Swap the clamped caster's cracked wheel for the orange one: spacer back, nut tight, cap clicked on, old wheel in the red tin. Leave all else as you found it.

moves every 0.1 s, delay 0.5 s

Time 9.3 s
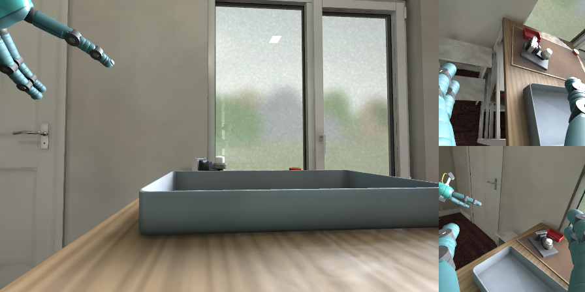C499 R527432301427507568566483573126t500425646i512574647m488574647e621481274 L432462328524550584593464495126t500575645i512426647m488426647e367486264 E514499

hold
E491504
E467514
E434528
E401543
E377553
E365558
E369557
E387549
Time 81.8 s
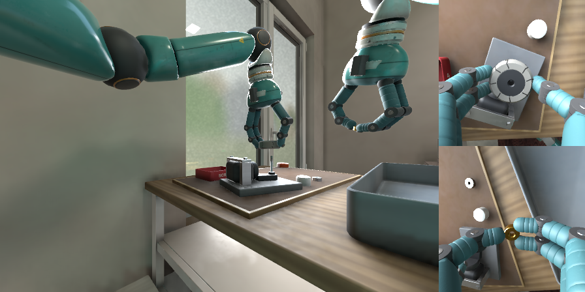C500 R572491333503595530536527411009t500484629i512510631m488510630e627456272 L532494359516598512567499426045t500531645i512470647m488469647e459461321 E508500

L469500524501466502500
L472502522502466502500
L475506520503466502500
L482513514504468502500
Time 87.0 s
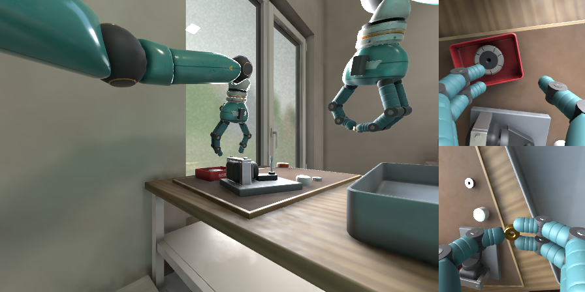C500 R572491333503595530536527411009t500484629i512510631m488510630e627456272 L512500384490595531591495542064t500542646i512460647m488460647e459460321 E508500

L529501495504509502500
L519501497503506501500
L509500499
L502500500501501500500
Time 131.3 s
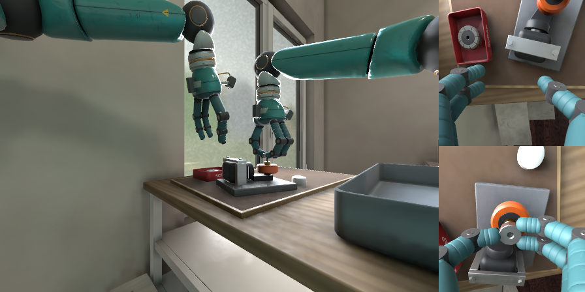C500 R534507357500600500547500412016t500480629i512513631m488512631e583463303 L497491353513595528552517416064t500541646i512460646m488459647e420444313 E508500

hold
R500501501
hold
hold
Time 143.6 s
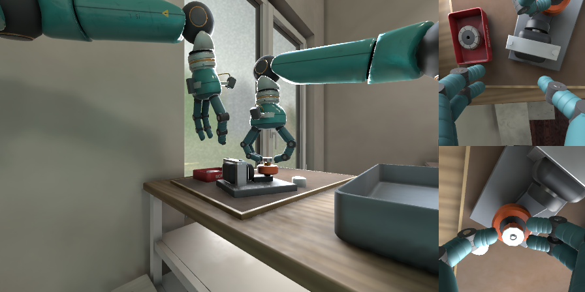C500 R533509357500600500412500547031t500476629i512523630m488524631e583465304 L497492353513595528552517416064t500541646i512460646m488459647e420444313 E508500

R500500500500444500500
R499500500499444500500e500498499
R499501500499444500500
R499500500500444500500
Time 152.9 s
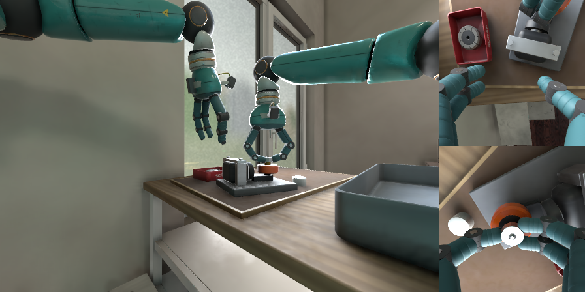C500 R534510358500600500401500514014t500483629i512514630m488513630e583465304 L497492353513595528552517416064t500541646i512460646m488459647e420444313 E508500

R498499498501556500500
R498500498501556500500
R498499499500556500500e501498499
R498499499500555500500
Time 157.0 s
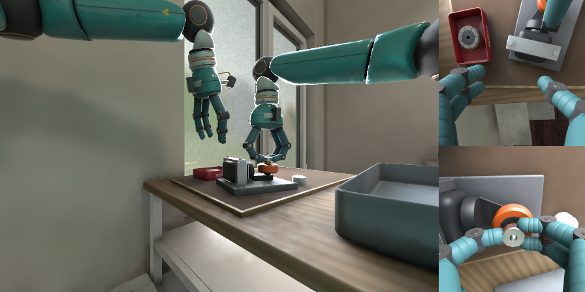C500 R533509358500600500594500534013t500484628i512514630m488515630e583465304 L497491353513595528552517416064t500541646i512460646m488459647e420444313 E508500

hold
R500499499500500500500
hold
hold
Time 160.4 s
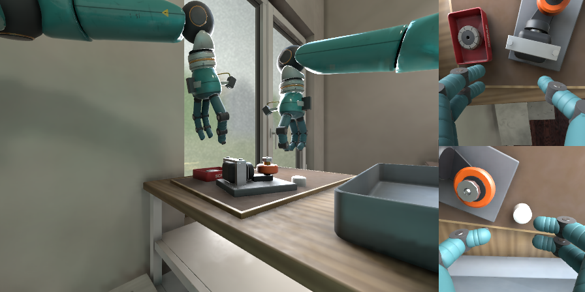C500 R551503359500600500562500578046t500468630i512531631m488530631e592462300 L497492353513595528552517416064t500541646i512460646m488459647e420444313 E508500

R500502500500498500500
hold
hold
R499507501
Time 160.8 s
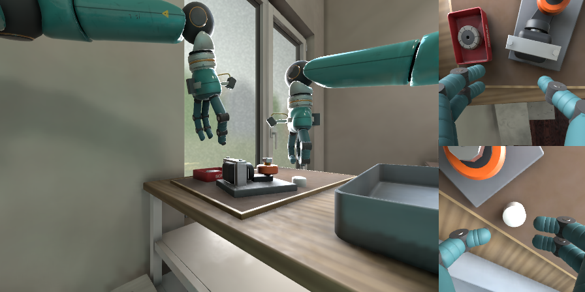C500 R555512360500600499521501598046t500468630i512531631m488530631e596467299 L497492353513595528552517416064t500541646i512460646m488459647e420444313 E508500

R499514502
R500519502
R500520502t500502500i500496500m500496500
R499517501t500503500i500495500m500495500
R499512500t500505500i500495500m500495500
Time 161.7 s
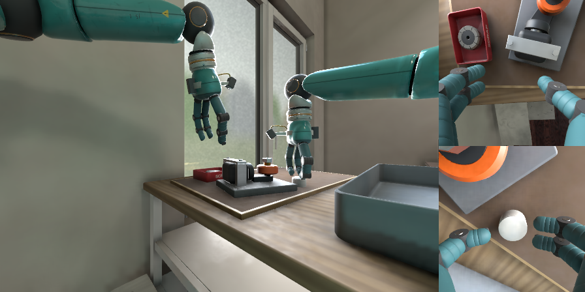C500 R555521360500600499517500599045t500468630i512530631m488530631e596472299 L497492353513595528552517416064t500541646i512460646m488459647e420444313 E508500

Rt500498500i500495500m500501500
Ri500498500m500501500
Rt500508496i500495497m500493497
Rt500516493i500491495m500487495
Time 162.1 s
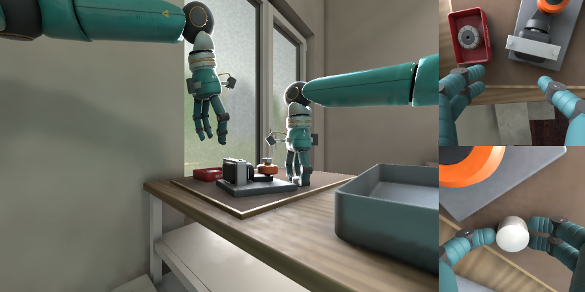C500 R555524360500600500517500599032t500474630i512524631m488523630e596474299 L497492353513595528552517416064t500541646i512460646m488459647e420444313 E508500

R500498500t500511495i500493496m500491496
R500489500t500511495i500491496m500491496e501491500
R500478500t500513494i500489495m500489495
R499464500i500489494m500488494
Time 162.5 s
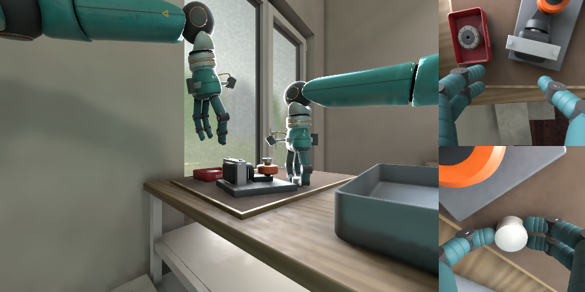C500 R555524360500600500517500599031t500473630i512519631m488522631e596474299 L497492353513595528552517416064t500541646i512460646m488459647e420444313 E508500

R497455499t500515493i500487494m500486494
R484457497501499499500
R470466495
R460481494
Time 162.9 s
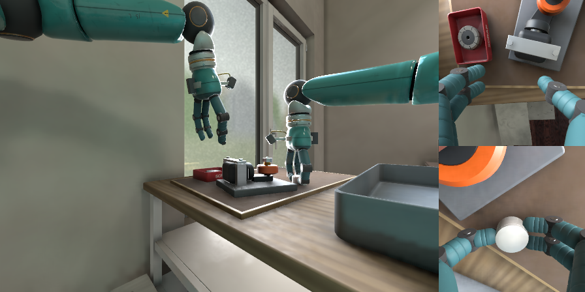C500 R555522360500600500517500599027t500476629i512519631m488521630e596472299 L497491353513595528552517416064t500541646i512460646m488459647e420444313 E508500

R458495494e475494508
R466504495
R479507497
R491506499
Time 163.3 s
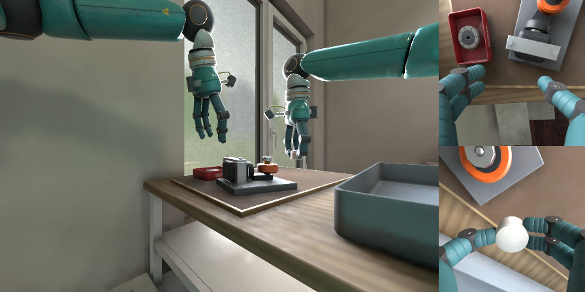C500 R552504360500600500516500599027t500476629i512519631m488520631e593463300 L497491353513595528552517416064t500541646i512460646m488459647e420444313 E508500

R497503500
hold
hold
R501505501
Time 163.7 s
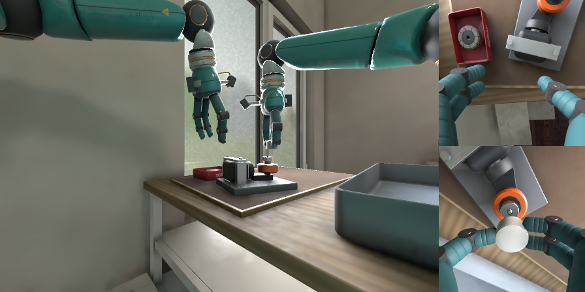C500 R536500357501600501516499599026t500476629i512519631m488520631e583460303 L497491353513595528552517416064t500541646i512460646m488459647e420444313 E508500

R501510502
R501511501
R500510500
R500510500
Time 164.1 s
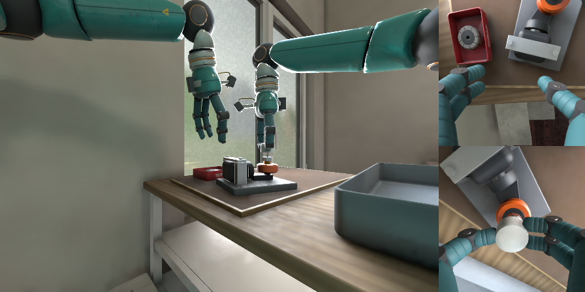C500 R533502357501600501516499599026t500476629i512519631m488520631e582461304 L497491353513595528552517416064t500541646i512460646m488459647e420444313 E508500

R500509500
R500507500
R500506500
R501507500t500517492i500485492m500484492
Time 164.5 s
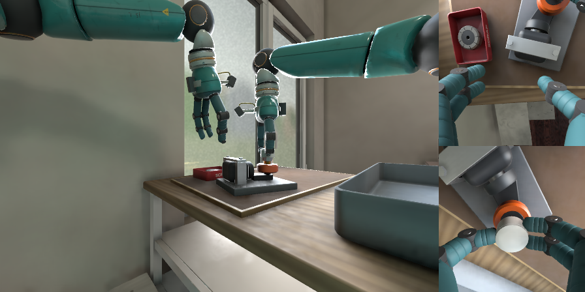C500 R533505358501600500516499599026t500476629i512519631m488520631e582463304 L497491353513595528552517416064t500541646i512460646m488459647e420444313 E508500

R501509500t500519491i500483491m500482491
R501511500t500520490i500482490m500481490
R501513500
R501515500
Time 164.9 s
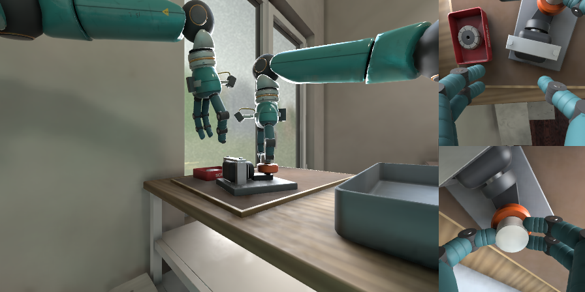C500 R533508358501600501516499599026t500477629i512519631m488521631e583465304 L497491353513595528552517416064t500541646i512460646m488459647e420444313 E508500

R501517500t500521489
hold
hold
R502511500
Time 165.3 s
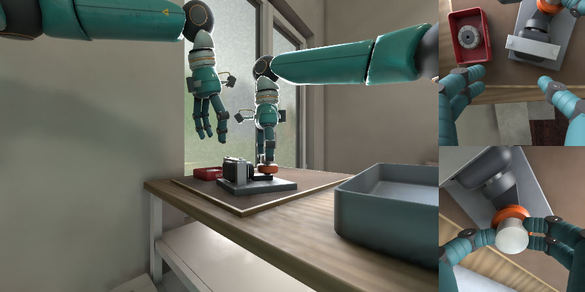C500 R533509358500600502516498599026t500477629i512519630m488521630e583466304 L497491353513595528552517416064t500541646i512460646m488459647e420444314 E508500

R502506500
R502501499
R502498499
R502498500
R501498500
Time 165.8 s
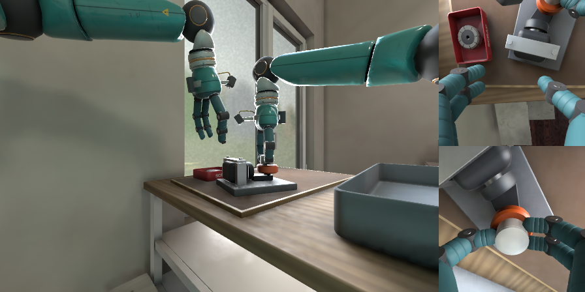C500 R533510358500600502516498599027t500477628i512519630m488521630e583466304 L497491353513595528552517416064t500541646i512460646m488459647e420444314 E508500

hold
hold
R500500500
hold
hold
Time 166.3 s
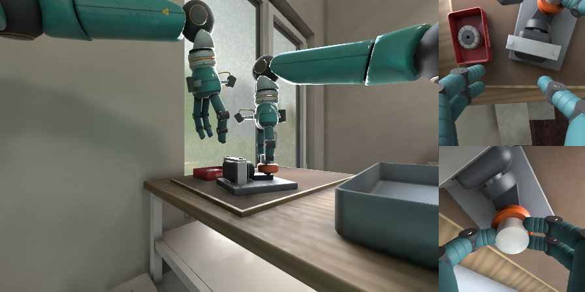C500 R533509358501600501516499599026t500477629i512519631m488521631e583466304 L497491353513595528552517416064t500541646i512460646m488459647e420444313 E508500

hold
Rt500513494i500488495m500487495
Rt500502499i500498499m500498499
Rt500499500i500501500m500501500
Rt500497500i500503500m500503500
Rt500496500i500504500m500504500
Rt500494501i500508500m500506500
Rt500492500i500509499m500507499
Rt500496500
hold
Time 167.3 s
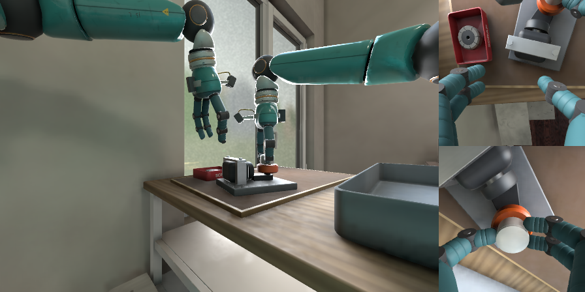C500 R533509358501600501516499599029t500476629i512520631m488522631e583466304 L497491353513595528552517416064t500541646i512460646m488459647e420444313 E508500

Ri500501500m500501500
R500496500
R501487500
R502477499501500501500
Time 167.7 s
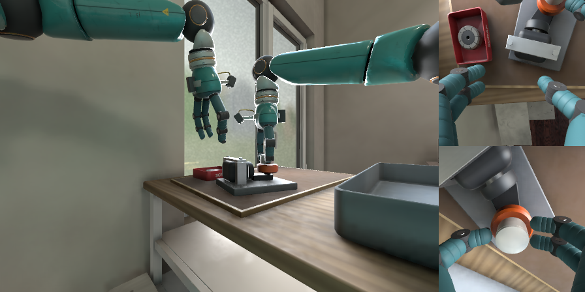C500 R533509358501600501516499599043t500469629i512529631m488529631e583466304 L497491353513595528552517416064t500541646i512460646m488459647e420444313 E508500

R503469498503500503500
R507467493506500505500t500497503i500506506m500506506
R516470483509500508500t500494508i500507508m500507508
R523476475510500510500i500506507m500506507
R526483472509500510500t500497504
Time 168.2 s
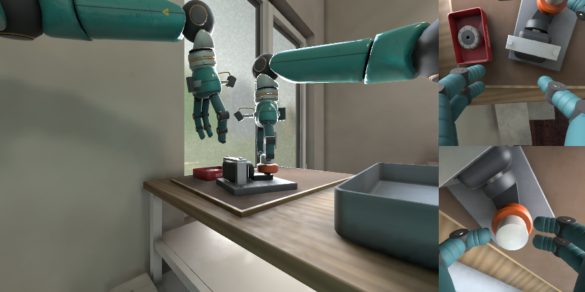C500 R533507358501600501516499599045t500468629i512531630m488531630e582464304 L497491353513595528552517416064t500541646i512460646m488459647e420444313 E508500

R523488475508500508500e544500473
R517491481506500506500
R511494487504500504500
R505498494t500498501
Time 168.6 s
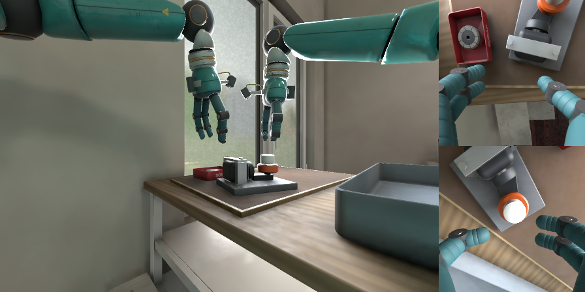C500 R536493354493599509516492598053t500465633i512536636m488536636e592460300 L497491353513595528552517416064t500541646i512460646m488459647e420444313 E508500

hold
Rt500499500
hold
hold
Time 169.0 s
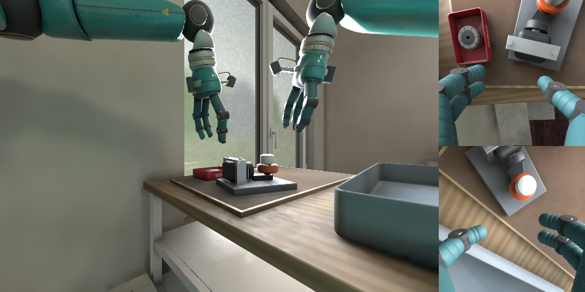C500 R546487344481596522518481597059t500462637i512538639m488538639e611461289 L497491353513595528552517416064t500541646i512460646m488459647e420444313 E508500

hold
hold
hold
hold
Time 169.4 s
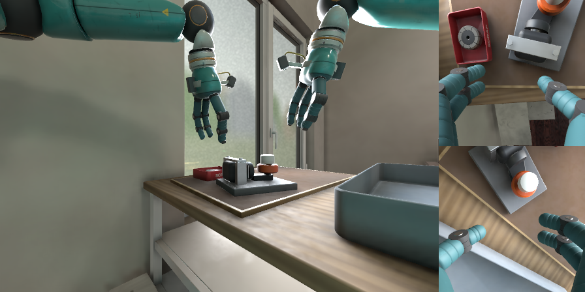C500 R547486343479595524518480596061t500461638i512538639m488538639e613461288 L497491353513595528552517416064t500541646i512460646m488459647e420444313 E508500

hold
hold
hold
hold
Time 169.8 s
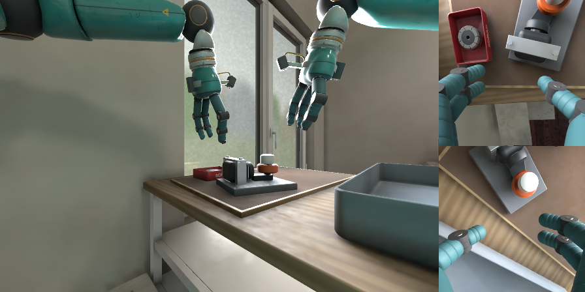C500 R547486343480595523518480596060t500461637i512538639m488538639e613461288 L497491353513595528552517416064t500541646i512460646m488459647e420444313 E508500

hold
hold
hold
hold
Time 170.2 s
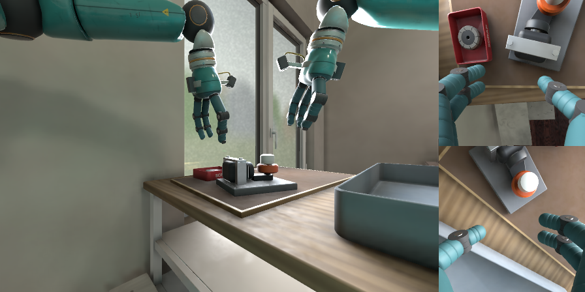C500 R547486343480595523518480596060t500461637i512538639m488538639e613461288 L497491353513595528552517416064t500541646i512460646m488459647e420444313 E508500

done
